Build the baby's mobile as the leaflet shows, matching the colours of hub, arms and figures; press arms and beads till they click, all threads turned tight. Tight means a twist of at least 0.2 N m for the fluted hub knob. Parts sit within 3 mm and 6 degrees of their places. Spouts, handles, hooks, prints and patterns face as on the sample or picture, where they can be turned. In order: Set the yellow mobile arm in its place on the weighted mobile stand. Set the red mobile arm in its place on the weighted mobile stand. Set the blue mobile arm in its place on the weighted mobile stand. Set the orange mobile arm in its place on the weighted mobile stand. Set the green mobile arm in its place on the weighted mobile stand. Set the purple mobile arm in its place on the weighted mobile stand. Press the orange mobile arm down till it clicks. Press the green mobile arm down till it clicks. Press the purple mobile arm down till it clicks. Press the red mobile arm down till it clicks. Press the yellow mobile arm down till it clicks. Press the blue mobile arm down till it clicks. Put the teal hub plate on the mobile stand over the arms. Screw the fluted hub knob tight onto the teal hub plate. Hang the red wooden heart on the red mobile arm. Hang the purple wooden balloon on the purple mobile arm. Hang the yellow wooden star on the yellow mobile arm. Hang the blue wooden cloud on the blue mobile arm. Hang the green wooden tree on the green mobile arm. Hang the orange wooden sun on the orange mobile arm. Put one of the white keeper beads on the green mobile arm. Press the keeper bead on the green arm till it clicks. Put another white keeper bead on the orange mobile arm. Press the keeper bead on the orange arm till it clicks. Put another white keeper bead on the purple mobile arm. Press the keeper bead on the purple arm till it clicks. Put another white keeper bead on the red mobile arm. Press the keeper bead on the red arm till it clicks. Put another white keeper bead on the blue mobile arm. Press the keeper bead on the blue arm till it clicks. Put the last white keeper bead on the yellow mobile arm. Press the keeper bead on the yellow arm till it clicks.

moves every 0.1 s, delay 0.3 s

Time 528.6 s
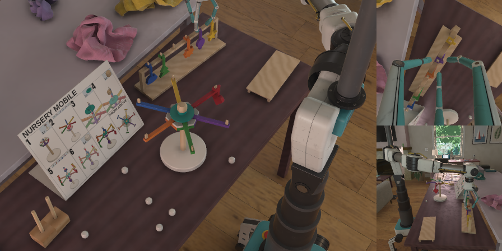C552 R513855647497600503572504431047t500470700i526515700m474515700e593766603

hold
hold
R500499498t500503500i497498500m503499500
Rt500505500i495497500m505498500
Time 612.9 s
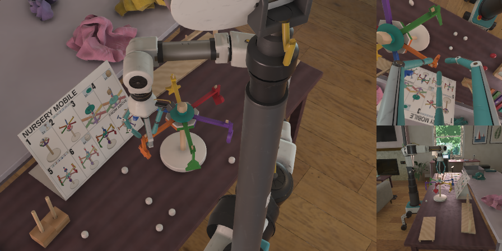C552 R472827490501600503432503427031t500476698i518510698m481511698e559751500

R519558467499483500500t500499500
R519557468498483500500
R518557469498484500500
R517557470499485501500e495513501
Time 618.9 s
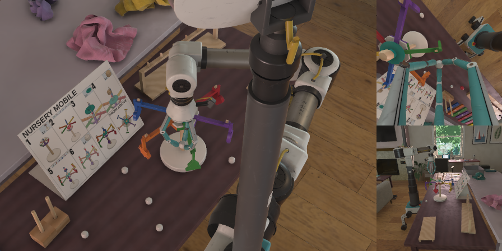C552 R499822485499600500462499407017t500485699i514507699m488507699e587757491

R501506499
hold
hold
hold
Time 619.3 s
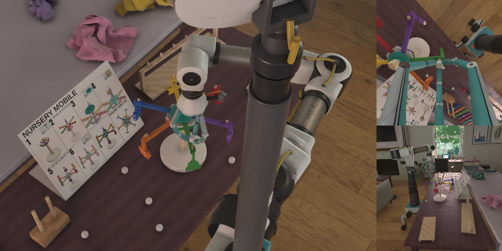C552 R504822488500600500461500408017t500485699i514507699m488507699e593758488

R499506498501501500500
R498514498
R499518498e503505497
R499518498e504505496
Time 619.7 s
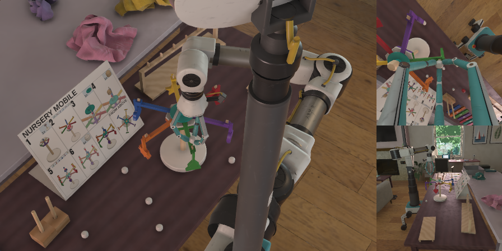C552 R505823488500600500461500408017t500485699i514507699m488507699e593759488

R500515498e505505497
R500511498
R500507498
R500503499t500506498i491495497m508495497
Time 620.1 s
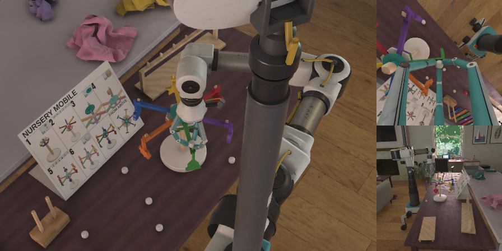C552 R504829488500600500461501408017t500485699i514507699m488507699e592759488

hold
hold
Rt500503499i496498499m504497499
Rt500499500i500499500m500500501
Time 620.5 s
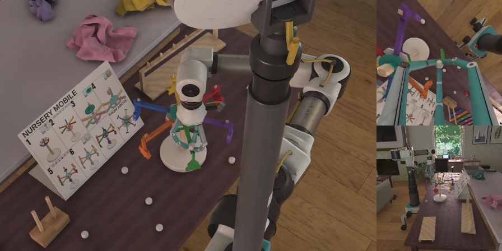C552 R504832488500600500461500408017t500485699i514507699m488507699e592760488

Ri501500500m499501500
Rt500498500i501500500m499501500
Rt500498500i501501499m498501499
Rt500497500i502501500m497501500
Rt500492500i508505500m491505500
Rt500486501i512508501m487508501
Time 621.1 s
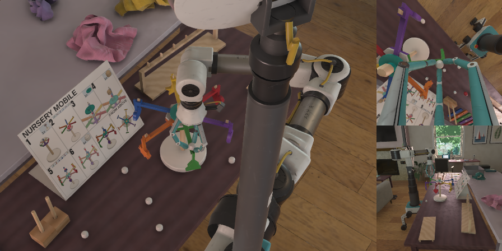C552 R504832488500600500460501408021t500483699i516508699m487508699e592760488

Rt500483500i515509500m484509500
Rt500482500i515509500m484509500
Ri510506500
hold
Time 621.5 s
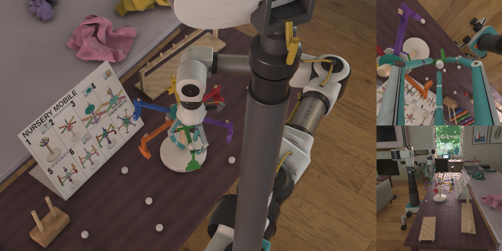C552 R504832488500600501460501408045t500471699i526514699m476514700e592760488

hold
hold
R500503498
R501509498
R501520499
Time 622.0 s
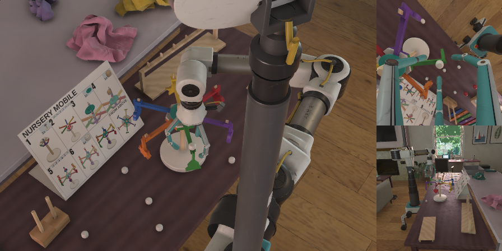C552 R504832488500600501460501408074t500456699i538522699m463522699e592760488

R501531499
R501543499
R501553499
R500556498
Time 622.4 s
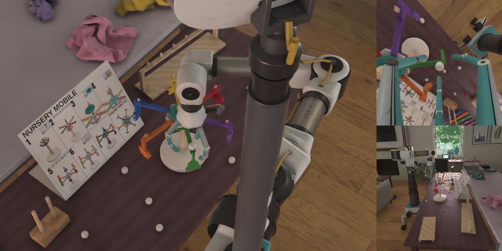C552 R504836488500600500460500408074t500456699i538522699m462522699e592760488

R500554498
R500546498
R501537499500500501500
R500528499
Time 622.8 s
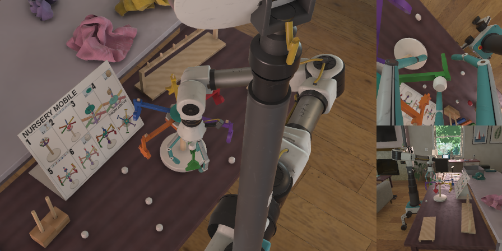C552 R504854488501600500460500408074t500456699i538522699m462522699e591760489

R500522500
R500518501
R500517504
R501518505
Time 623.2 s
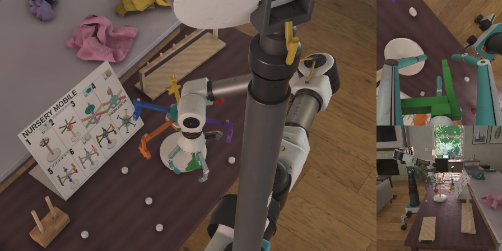C552 R504866488500600500460500408074t500456699i538522699m462522699e587761491

hold
R502517504
hold
hold
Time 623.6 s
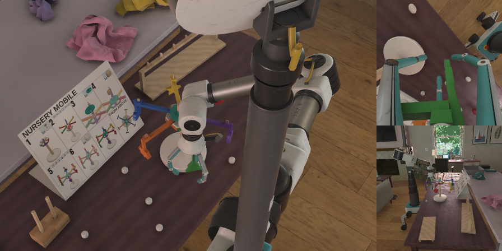C552 R503868488498600502460501408074t500456699i538522699m462522699e586761491

R503510500
R503503497
R503492496
R502480497
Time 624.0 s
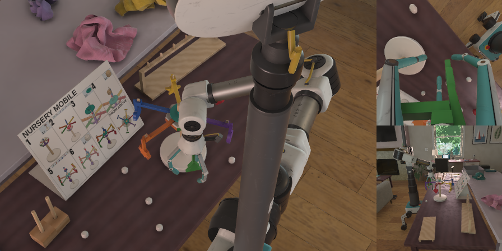C552 R503868489498600503460502408074t500456699i538522699m462522699e586761491

R501463497
R500446497
R500436496
R500432497
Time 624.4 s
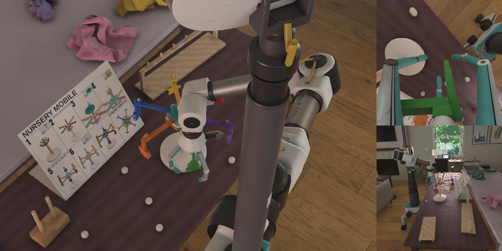C552 R504866489500600500460500408074t500456699i538522699m462522699e587761491

R501431497
R500432496
R495435490
R489442482500499499500t500502500i498499500m502499500
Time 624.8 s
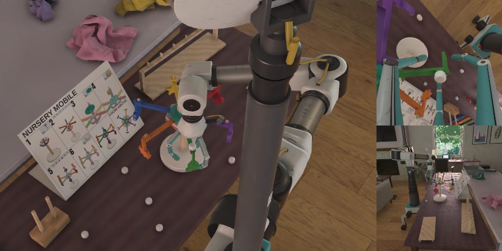C552 R504844488499600500460500408074t500456699i538522699m462522699e592760488

R479462470500498499500t500508500i493496500m507496500
R473485461500497499500t500512500i490494500m510494500
R472514460500497500500t500511500i490494500m510494500
R474536463500497500500t500503500i495498499m505497499
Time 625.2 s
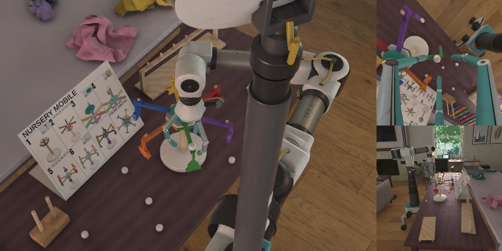C552 R502823485499600500461500408072t500457699i537521699m463521700e591758489

R478550467500497500500t500517496i478488494m522487493
R479555468500496500500t500504500i497499500m503498500
R479556468t500511498i487492497m513492497
R479556468499497501500t500494502i508505503m491505503e459498510
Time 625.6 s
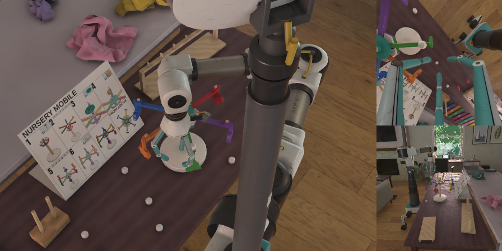C552 R493828472500600501464501407048t500469699i526515699m474515699e579757495

R479556469499497501500i506503502e454494509
R479555470500497501500t500494502
R481557471500497501500m497502501
R482557472500497501500
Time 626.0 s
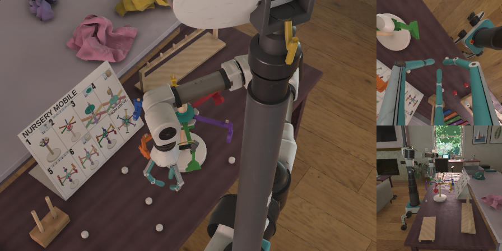C552 R485848462500600500468500405031t500476698i518511698m482510698e565760499

R486554479e461522499
R491548485e471520498
R495537492500499500500e482516498
R499526496e492511499
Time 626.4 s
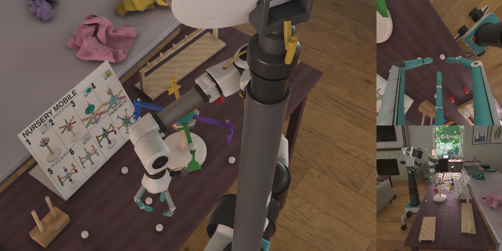C552 R478867453500600500471501404041t500473699i523513699m476513699e546761502

R500514498
hold
hold
hold
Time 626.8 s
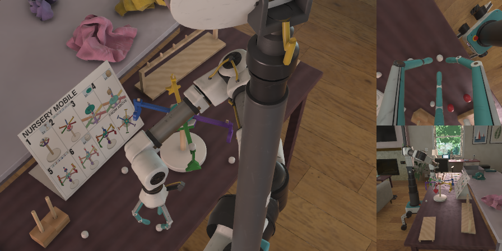C552 R476880450500600500472500404041t500473699i523513699m476514699e537767501

hold
R502504498
R504511499500500501500
R505518499
R504521500
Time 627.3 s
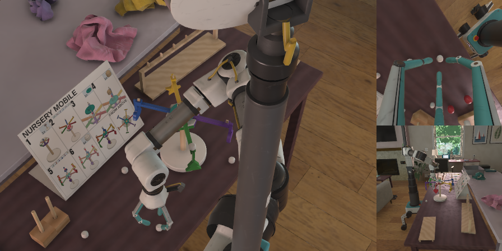C552 R476881451500600500472500404041t500473699i523513699m476514699e536768501

R502520499
R501516499500499500500
R501510499
hold
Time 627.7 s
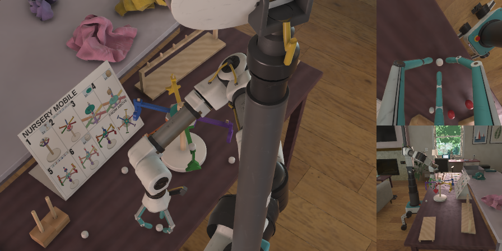C552 R478887450500600500472500404041t500473699i523513699m476514699e537770501

hold
Rt500503500i498499500m502499500
Rt500508500i493496500m507496500
Rt500512500i490494500m510494500
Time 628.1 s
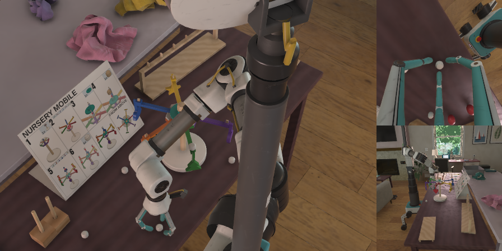C552 R478891451500600500473500404041t500473699i523513699m476514699e536772500

Rt500506500i495497500m506497500
Rt500505498i494497498m506497498
Rt500502500i498499500m501499500
Ri498499500m502499500
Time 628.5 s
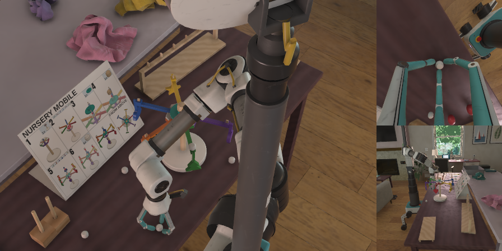C552 R478891451500600500473500404027t500481699i517510699m483510699e536772500

Rt500505499i493496498m507496498
Rt500507497i490494496m511494496
Rt500507497
hold
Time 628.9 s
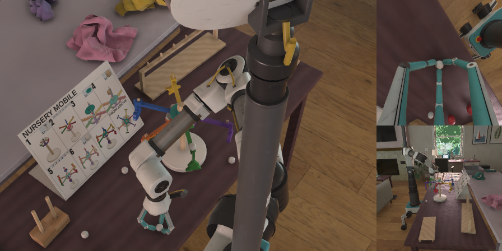C552 R478891451500600500473500404020t500484700i514508699m485508699e536772500

Ri491495497
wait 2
R500491499
R500482499e507490502
R500468500e512483503
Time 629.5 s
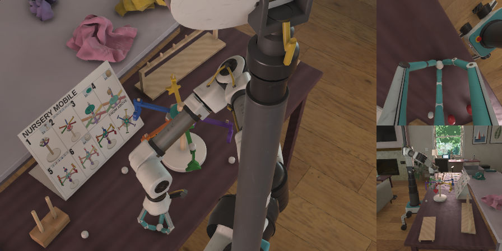C552 R478891451500600500473500404017t500486698i513508699m486508699e536772500

R500457502e517480503
R498446509e524476503
R497439515e531474503
R497436521500499500500e533473501
